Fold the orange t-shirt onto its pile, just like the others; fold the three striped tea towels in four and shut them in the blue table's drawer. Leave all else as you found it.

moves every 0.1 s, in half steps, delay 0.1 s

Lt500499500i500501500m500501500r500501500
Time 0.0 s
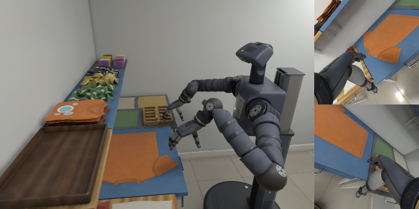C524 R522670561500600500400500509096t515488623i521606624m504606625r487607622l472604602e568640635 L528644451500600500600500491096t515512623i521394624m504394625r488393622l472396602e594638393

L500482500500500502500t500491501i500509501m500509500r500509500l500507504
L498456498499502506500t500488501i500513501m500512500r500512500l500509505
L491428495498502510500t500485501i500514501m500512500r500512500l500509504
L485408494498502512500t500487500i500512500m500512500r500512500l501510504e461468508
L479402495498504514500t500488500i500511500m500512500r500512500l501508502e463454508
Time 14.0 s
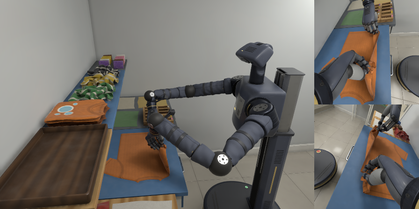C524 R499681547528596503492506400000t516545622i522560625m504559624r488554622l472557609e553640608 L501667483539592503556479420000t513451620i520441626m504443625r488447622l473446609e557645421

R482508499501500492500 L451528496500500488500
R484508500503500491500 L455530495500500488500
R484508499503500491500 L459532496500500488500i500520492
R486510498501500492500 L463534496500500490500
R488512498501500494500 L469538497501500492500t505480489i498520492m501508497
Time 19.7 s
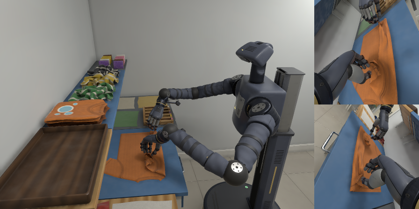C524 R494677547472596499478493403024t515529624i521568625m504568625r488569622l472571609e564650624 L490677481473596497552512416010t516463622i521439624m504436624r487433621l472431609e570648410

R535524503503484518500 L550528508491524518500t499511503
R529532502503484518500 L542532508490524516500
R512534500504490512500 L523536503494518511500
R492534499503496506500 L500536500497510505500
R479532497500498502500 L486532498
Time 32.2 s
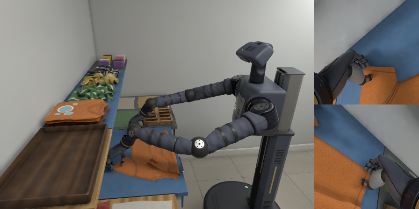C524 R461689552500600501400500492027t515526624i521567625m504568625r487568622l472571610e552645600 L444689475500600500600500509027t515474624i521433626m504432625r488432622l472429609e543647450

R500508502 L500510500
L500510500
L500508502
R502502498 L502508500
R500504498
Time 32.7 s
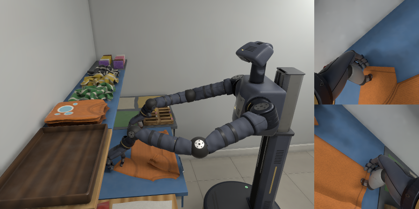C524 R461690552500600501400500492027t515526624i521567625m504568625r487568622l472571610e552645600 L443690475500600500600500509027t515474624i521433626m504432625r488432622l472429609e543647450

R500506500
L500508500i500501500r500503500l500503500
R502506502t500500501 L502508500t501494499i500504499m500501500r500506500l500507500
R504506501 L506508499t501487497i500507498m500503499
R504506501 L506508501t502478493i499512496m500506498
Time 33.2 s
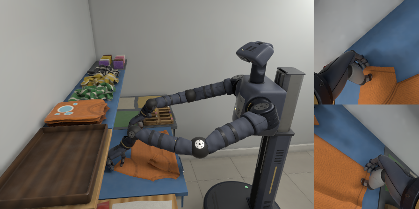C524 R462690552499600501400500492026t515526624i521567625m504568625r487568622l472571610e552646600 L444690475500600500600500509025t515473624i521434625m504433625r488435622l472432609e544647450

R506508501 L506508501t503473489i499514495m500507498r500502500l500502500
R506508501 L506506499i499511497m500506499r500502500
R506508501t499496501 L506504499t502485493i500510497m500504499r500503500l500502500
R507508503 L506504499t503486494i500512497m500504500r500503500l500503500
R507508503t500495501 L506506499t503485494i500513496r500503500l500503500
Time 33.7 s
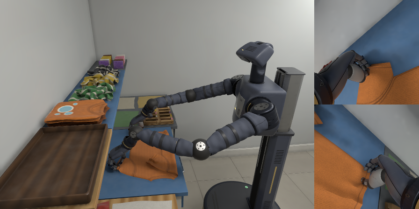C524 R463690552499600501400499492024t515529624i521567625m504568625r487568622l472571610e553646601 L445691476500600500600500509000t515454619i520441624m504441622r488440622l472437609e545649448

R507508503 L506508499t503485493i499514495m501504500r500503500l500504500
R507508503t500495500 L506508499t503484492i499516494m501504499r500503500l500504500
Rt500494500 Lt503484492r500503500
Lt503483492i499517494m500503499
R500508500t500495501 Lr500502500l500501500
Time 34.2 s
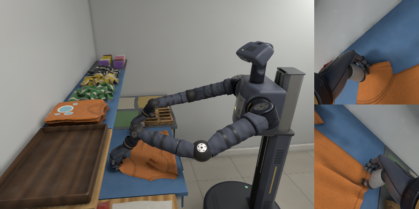C524 R465690552500600501400500492026t515526624i521567625m504568625r487568622l472571610e553647602 L447690476499600500600501509000t516453619i522441625m505446622r488444622l472443609e545649447

Li498517494m500503500l500501500
Rt500497501 L500510500t503482491i498518493r500502500l501502500
Lm500503499
Lt503481491i497519493m500503499r500502500l500502500
hold
Lm500503499
R496508501t500497501 Lt505480490i499520492m500503499r500501500l500501500
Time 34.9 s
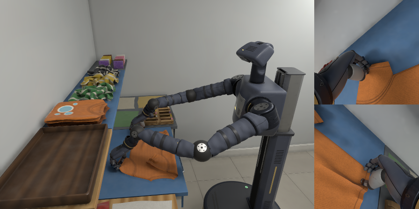C524 R465690552500600501400500492027t515525624i521567625m504568625r487568622l472571610e553647602 L447690476499600500600501509000t514452620i521442626m504448622r488448622l472446609e545649447

R494508499 Lr500501500l500502500
R494510499 Lm500504499
R492510501t500499500 Lr500501500
R492510501t501500500 Lt505479489r500501500
R492508501t501502500 Li498521491
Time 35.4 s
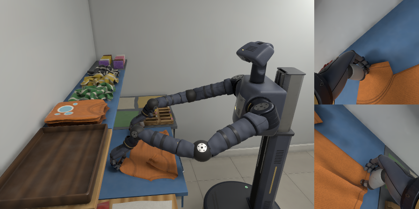C524 R464690552500600501400500492030t514522625i521567625m504568625r487568622l472571610e553646601 L447690476499600500600501509000t514452621i522442626m504449623r488449622l472448609e545649447

R492508501t501503500 Lr500501500
R492510499t501504499
R492510499t501504499
R492510501t501504499
Rt501503500
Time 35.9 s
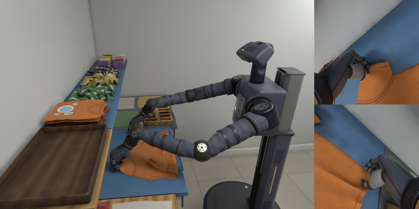C524 R462690552500600501400500492028t515524624i521567625m504568625r487568622l472571610e552646600 L447690476499600500600501509000t514452621i521442626m504449623r488450622l472448609e545649447

Rt501503500
hold
hold
hold
Rt500501500
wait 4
R498502500t500496500i500504500m500503500r500503500l500503500
R498494500
Rt500495500m500503500r500503500
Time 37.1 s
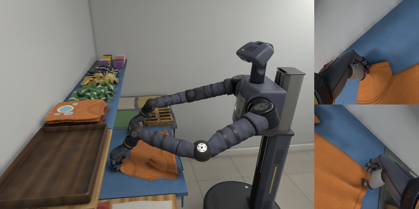C524 R462690552500600501400500492029t515525624i521569625m504569625r487570622l472573610e552646599 L447690476499600500600501509000t514452621i521442626m504449623r488450622l472448609e545649447

Rt500498500
R498500500
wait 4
R496504499
hold
hold
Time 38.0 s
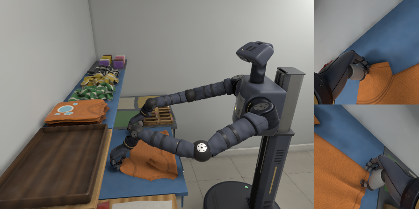C524 R461689552500600501400500492034t515522624i521571625m504571625r487572622l472574610e552645599 L447690476499600500600501509000t514452621i521442626m504449623r488450622l472448609e545649447

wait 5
R498504500
R498510500
R498512500
R500510500
Ll500501500
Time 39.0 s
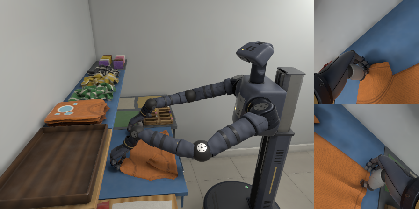C524 R461690552500600501400500492034t515522624i521571625m504571625r487572622l472574610e552646599 L447690476499600500600501509000t514452621i521442626m504449623r488450622l472448609e545649447

R498510500t500501500m500499500r500498500l500499500
Rt500505500i500498500r500495500l500495500
Rt501515497i500494499m500496499
Rt502524493i499489497m500494498
Rt502522493i499489497m500493498r500497500l500497500
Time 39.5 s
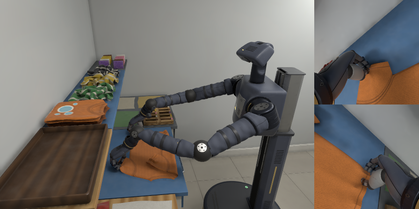C524 R461690552500600501400500492022t515531623i521567624m504569625r487567622l472569610e552646599 L447690476499600500600501509000t514452621i521442626m504449623r488450622l472449609e545649447

Rt502515495i500491498m500494499r500497500l500497500
Rt501506499m500496500r500496500l501496500
Rt500501501i500497500r500496500l501496500
R500506500t499497502i500498501m500499501r500496500l500496500
R500508500t499494503i500499501r500496500l500496500
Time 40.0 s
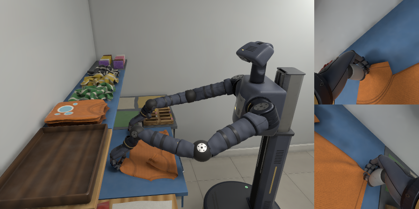C524 R461691552499600501400499492000t517546619i521560623m504561623r487562622l473564610e552646599 L447690476499600500600501509000t514452621i521442626m504449623r488450622l472449609e545649447

Rt499492503i500500501m500500501
Rt499493503i500502501m500500501r500497500l500498500
Rt499493502l500498500
R498510500t499494502m500501501r500500499l500500499
Rt499492503i500501501m500500501r500504500l500503500
Rt500495502m500501500r500499500l500499500
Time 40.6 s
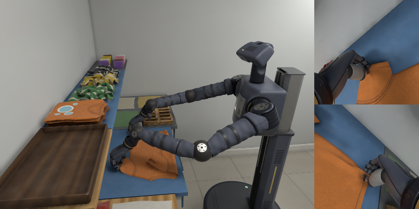C524 R461690552499600501400499492005t516540622i521560625m504561624r487558622l472560609e552646599 L447690476499600500600501509000t514452621i521442626m504449623r488450622l472449609e545649447

R500508500t500500501i500498499m499500500
Rt500502500i500497499m500499500
Rt500501500
Rt501506498i500495499m500497500r500499500l500499500
Rt502512495i500493497m500496498
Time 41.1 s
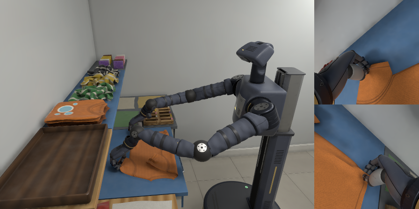C524 R461690552499600501400499492002t515541622i521558624m504560624r487557622l472559609e552646599 L447690476499600500600501509000t514452621i521442626m504449623r488450622l472449609e545649447

Rt503521490i499488495m500494497r500499500l500499500
Rt503521490i499487495m501494498r500499500l500499500
R498508500t503520490
Rt503520490r500499500l500499500
Rt503521489i499485494m500495498r500498500l500498500
hold
Rm500494498
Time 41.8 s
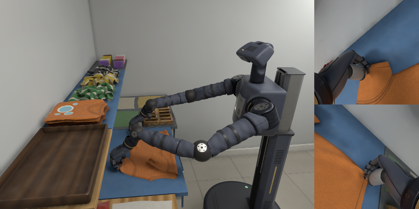C524 R461690552499600501400499492000t515545621i520558624m505556624r487555622l472557609e552646599 L447690476499600500600501509000t514452621i521442626m504449623r488450622l472449609e545649447

hold
hold
R500502502500500500500t504522489i501484494 L502502500498500500500
R503494504498498502500 L506488499498500502500
R505488503497500507500r500499500l500499500 L512470500499500506500m501504498
R506482501498500512500m500494497 L518452501498500510500
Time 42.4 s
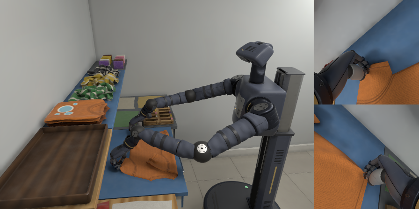C524 R461690552499600500400499491000t516547621i522557625m504555624r488554622l472555609e553646600 L447689476498600500600502508000t514452621i521442626m504449623r488450622l472449609e546650445

R508482501498500514500t503521489 L525448502498500512500
R510488500498500514500i497484494m500493497r500499500 L531450503498500514500
R510494502498500514500 L535458503498500514500
R510494500499500516500l500499500 L537460504500500514500
R512492500499500516500t504522488i499483493r500499500 L541464504500500516500
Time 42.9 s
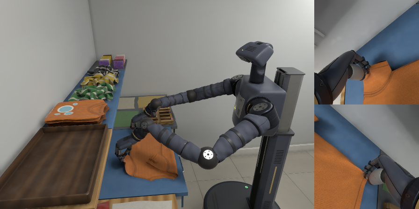C524 R463686552486599499401486491000t515547621i521557625m504554624r487552622l472554609e556649607 L454676476486599498599515508000t514452621i521442626m505449623r488450622l472449609e551651436

R514494502499500516500i499483493 L543470505499502516500
R514494502499500516500 L547474505499500516500
R514494502499500516500 L549474504499500516500e529504463
R514494502497500519500m501493497 L553478504499500516500
R516496501497500519500 L556482506499500516500
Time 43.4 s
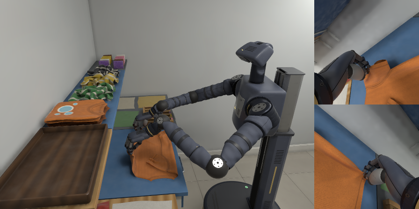C524 R466685552471596498405471492000t516547621i522556625m504554624r488551622l472554609e561654614 L465668477471596497595529508000t514452621i521442626m505449623r488450622l472449609e558654425

R516498501499500516500 L554488506497502517500
R514500502499500516500l500499500e517514518 L554494506497502517500
R514502502499500516500 L554504506496502515500
R514502502498500514500 L551510504496504513500
R514502500498500512500 L547514505496506511500
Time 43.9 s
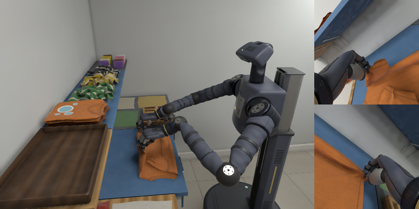C524 R470683553454589496412454492000t516547621i522556625m504554624r488551622l472553609e566659619 L481664479454589496589546506000t514452621i521442626m505449623r488450622l472449609e567657417

R514502502500500512500 L545518505496506511500
R512504502500500510500 L537518504497504509500
R508502501499500506500 L529516502497504507500e520500485
R504502499499500504500t503523488 L516510501
R502500500 L506504501
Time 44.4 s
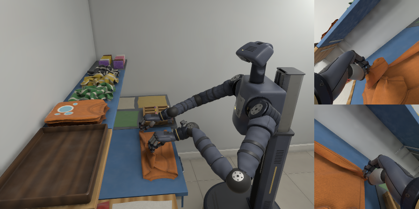C524 R473684553446584495417445492000t516547621i522556625m504554624r488551622l472553609e570664621 L492668480446584495584555500000t514452621i521442626m505449623r488450622l472449609e576659412

hold
Rr500499500
hold
hold
hold
hold
L500500500
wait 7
R504500501500500502500 L510506500500500502500
R508502501501500504500 L520512501499502504500
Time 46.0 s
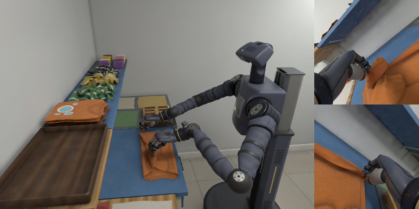C524 R473684553445583495417444493000t516547622i522556625m504554624r488550622l472553609e571664621 L492669480445584495584555500000t514452621i521442626m505449623r488450622l472449609e576659411

R510502502499500504500 L529518502499504504500
R510504502499500506500 L533522503499502504500
R510504500499500508500 L533526503497502505500
R510506500499500506500 L531528501497504505500
R510506502499500504500 L529528502
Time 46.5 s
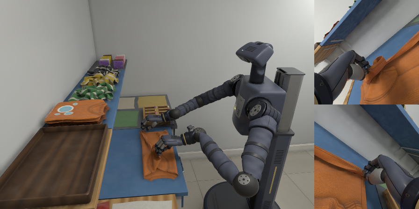C524 R475684553440580494420440493000t516547622i522556625m504554624r488550622l472553609e573667622 L500674480442581495581558497000t514452621i521442626m505449623r488450622l472449609e582661409

R510506502501500504500 L529528502498502502500
R510506500501500504500 L527528502496502503500
R510506500499500504500 L521526503496502501500
R508504501 L516522501498502500500
R504504501500500502500 L512518500
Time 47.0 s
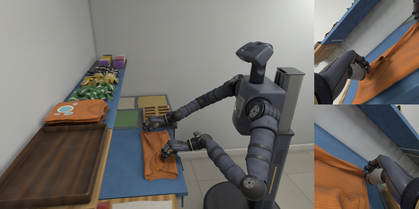C524 R478686553437578494423437493000t516547622i522556625m504554624r488550622l472553609e576669623 L507682480440580494580560494000t514452621i521442626m505449623r488450622l472449609e588663407

R502502500 L506508499500502500500
L502502500
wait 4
Rt503519490i498485494m500495497r500502500l500501500 Lt504482491i498519493m500502499r500499500l500498500
Rt501505497i498494497m500501499r500507500l499506500 Lt502496498i499508497m499495501r499493500l498493500
Rt500488502i498505500m500508501r500510500l500512500 Lt501513503i500497499m499489502r500491499l500489500
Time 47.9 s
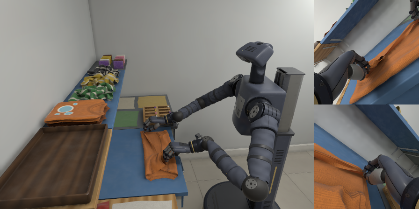C524 R479687553437577494423436493000t516547622i523557625m504554624r488551622l472553609e577670623 L509684480440580495580560492000t514452621i521442626m505449623r488450622l472449609e590664406

Rt499482503i499509500m500511501r500512500 Lt501519503i500493499m500491501r500487500l500487500
Rt500481503i499509500m500509501l500507500 Lt501521503i500492499m500490501r500489500l501492500
Rt500490501i500505500r500506500l501505500 Lt500511501i500494500l501494500
Rt500497500m500501500 Lt500503500i500498500
Rr500501500 Lt500499500
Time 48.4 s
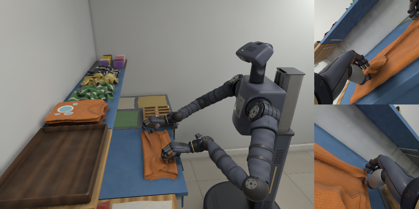C524 R479687553437577494423436493023t515528624i521566625m504566625r487565622l472566609e577670623 L509684480440580495580560492023t515473624i521435625m504436625r487435621l472434609e590664406

R506498501 L506498501
R519494503e506494511 L518494501e501492496
R527490504 L527490502
R531486503502498498500 L529484502498502498500
R529482504503496495500 L526480500496508490500
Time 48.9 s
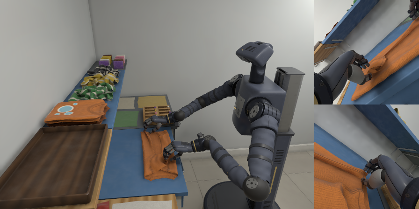C524 R482685554436577494423436493023t515528624i521566625m504566625r487566622l473568609e578669625 L512683481440580495580560492023t515472624i521434625m504434625r487434621l473432609e590662405

R523478507507492491500 L518478497495514481500
R520478509508490489500 L512476496492518477500
R518476511508490487500 L510474496490520477500
R514474512508490489500 L510472496492518477500
R510474511508490489500 L505474495495518479500
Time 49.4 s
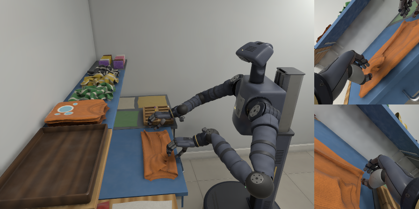C524 R489680556444582495419444484023t515528624i521566625m504566625r487566622l473568609e578663631 L517677480453588496586545478023t515472624i521434625m504434625r487434621l473432609e589652400

R506478511507492491500 L501478494495514481500
R501482508505494493500 L501482496496510484500
R501488506503496495500 L502488498496508490500
L500494498
hold
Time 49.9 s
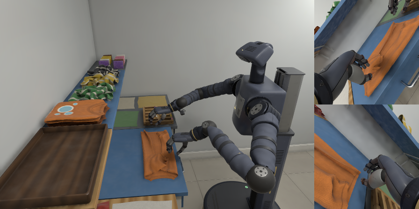C524 R491674558450587496417451475023t515528624i521566625m504566625r487566622l473568609e577656636 L519672479467594497589530465023t515472624i521434625m504434625r487434621l473432609e588644397

hold
hold
R504500501501492496500t500494500i500506500m500507500r500507500l500507500 L483498507500506498500t500507500i500493500m500493500r500493500l500493500
R511500504505482493500e503470522 L465498511497512496500
R513500506507474493500t500495500 L450498518497518494500
R517500505509470491500 L443496525495522493500
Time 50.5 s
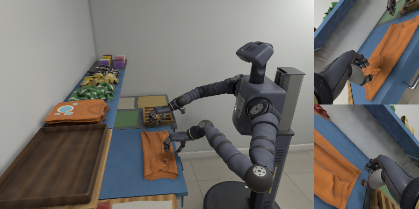C524 R492674559453588494417454469032t515524624i521570625m504571625r487571622l473573609e577653638 L515671480468595497588528461033t515477624i521429625m504429625r487429621l472427610e585644399

R519498505510468488500 L442496531495522493500
R517498505510466488500 L443496535497522492500
R515498504508466489500 L445498539497522492500e447502537
R515498504508468489500 L448498543495522493500
R515500504511468490500 L450498544495524493500
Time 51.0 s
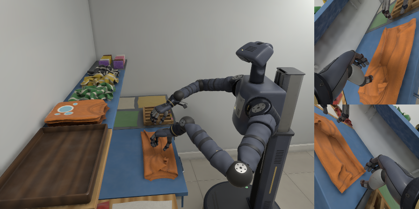C524 R497675560465593490427466440035t515522624i521572625m504573625r487573622l473575609e579641644 L500671489476597499579519442036t515479624i521428625m504428625r487427621l472426609e571647408

R515500504511468490500 L455498548497524492500
R512498502508468489500 L457498551497522494500
R510498500508466489500 L462498554495522495500
R510500500510466488500 L464500556495522493500
R510500500510468488500e482488487 L467500560497522492500
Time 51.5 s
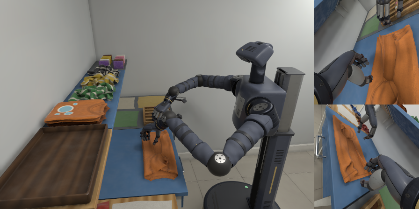C524 R501674560477597490447479418035t515522624i521572625m504573625r487573622l473575609e577633645 L487671503483598499565511425036t515479624i521428625m504428625r487427621l472426609e556646423

R510502498505470491500e484494486 L470500567497524492500
R508502499501472492500 L473502575497526492500
R508504501501472492500 L473506587497526492500
R508508499499472492500 L472510595495524491500
R508510497499474492500 L473514599495524491500
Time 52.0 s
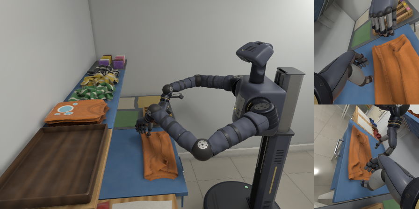C524 R504675560489599489471487405035t515522624i521572625m504573625r487573622l473575609e573632642 L479672523491600499546503411036t515479624i521428625m504428625r487427621l472426609e544644444

R506512497501474492500 L475518599497526492500
R505514495501474492500 L480522590497526492500
R503520495501476492500 L482526578497524492500
R501528496499482494500 L489534556497518494500e505468598
R501532494499488496500 L495542535500510498500e504478566
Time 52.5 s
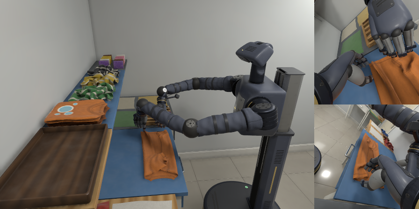C524 R506679559499599487495487401035t515522624i521572625m504573625r487573622l473575609e568636636 L474677549499600496522496403036t515479624i521428625m504428625r487427621l472426609e539636480

R501536494 L495544519500504500500e509494543
R501536494 L498540510e509504529
R501522496 L499526504e504506514
hold
R502500500
